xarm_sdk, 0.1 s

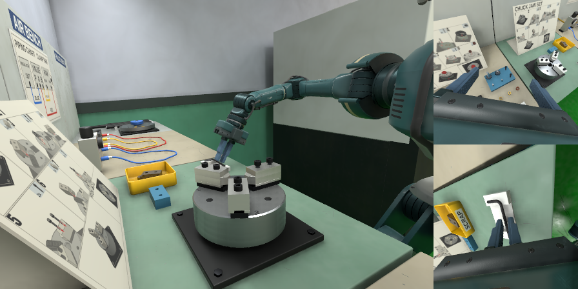R 468 -387 31, 49 12 -87, -84 -21 -50, 12. L 393 318 318, 76 -25 -60, -40 -91 -13, 110. Base. Camera 624 343 263, -19 -95 -24, -98 21 -6
right.set_servo_cartesian([467.9, -386.9, 30.6, -150.0, -0.1, -76.1])
right.set_gripper_position(92)
left.set_servo_cartesian([393.3, 317.6, 318.0, -167.6, -51.8, -33.8])
left.set_gripper_position(850)
base.move(0.0, 0.0, 0.0)

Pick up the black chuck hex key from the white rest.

right.set_servo_cartesian([471.2, -385.5, 23.6, -150.0, -0.1, -76.1])
base.move(-0.1, 0.0, 0.0)
